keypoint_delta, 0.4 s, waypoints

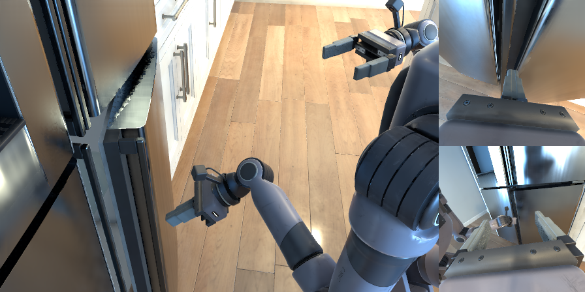R 263 377 759, -90 10 -42, -43 0 90, 94. L -97 656 568, -82 57 -5, -6 1 100, 0. Camera 1275, 0 62 78, 100 0 0

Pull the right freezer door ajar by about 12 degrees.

R500500500 L506500499500500507500500497
